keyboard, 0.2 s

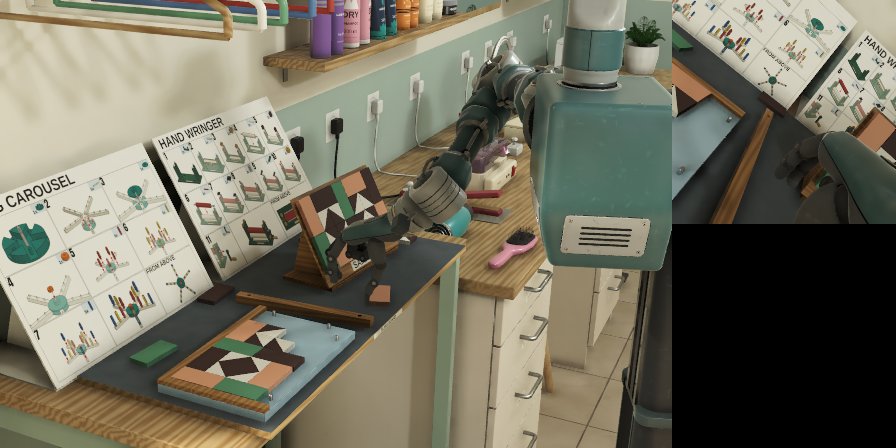R 36 654 1517, -18 98 8, -89 -19 42, 47, tips 15 16 124, 24 77 125, 6 78 125, -10 40 66, -21 39 60. Base. Camera 1609, 0 34 94, 100 -1 0

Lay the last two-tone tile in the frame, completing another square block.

> d27 w37 l1
